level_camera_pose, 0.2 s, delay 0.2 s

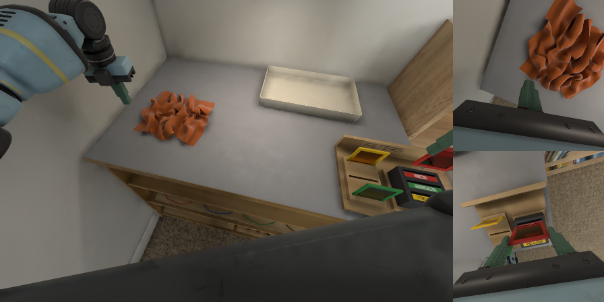R 508 320 218, 0 100 1, 97 0 -25, 75. L -309 351 439, 0 100 0, 100 0 2, 0. Base. Head -10 55. Camera 478, 0 82 57, 100 0 0
R627580304500600501597500475075 L423588360500600500600500502000 B500500500 E500500

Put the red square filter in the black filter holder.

R628585304500600501597500476068
